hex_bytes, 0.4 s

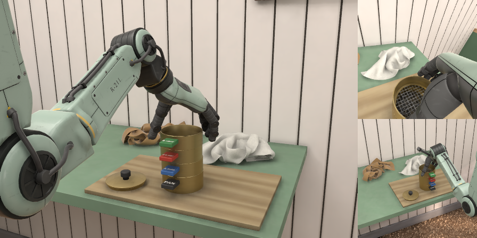R -1 241 819, -11 92 37, 96 0 29, 115, tips 20 -13 147, 27 126 149, 5 126 150, -16 126 146. Camera 397, -1 25 97, 100 2 0

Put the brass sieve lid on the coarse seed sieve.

90076565B87F7586A4000800800800800800800800800800800800800
